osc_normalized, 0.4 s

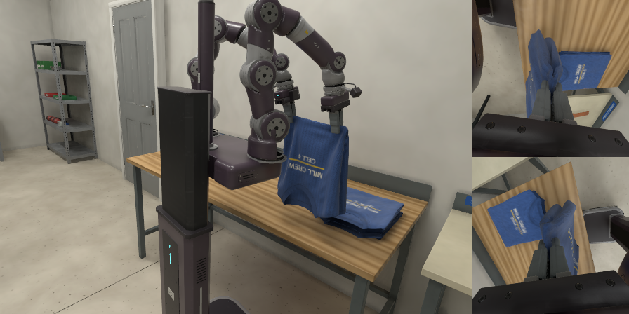R 297 -285 431, 21 -9 -97, -98 -1 -21, 8. L 296 -79 431, 18 -20 -96, 98 2 18, 8. Base. Camera -594 -836 617, 60 74 -29, 78 -62 4

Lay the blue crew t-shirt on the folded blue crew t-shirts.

[0.000, 0.000, 0.000, 0.000, 0.000, 0.000, 0.83, 0.000, 0.000, 0.000, 0.000, 0.000, 0.000, 0.84, 0.150, -0.537, 0.084]
